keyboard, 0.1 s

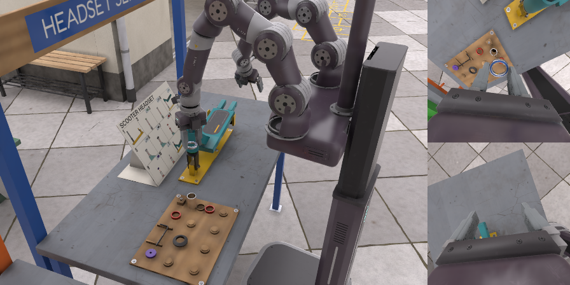R 167 797 1672, 26 84 47, 87 0 -49, 94. L -85 743 1115, -1 100 0, 89 1 45, 40. Base. Camera 1008, -1 55 83, 100 1 0

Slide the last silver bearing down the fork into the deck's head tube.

L> a1 r13 w21 e2 x11
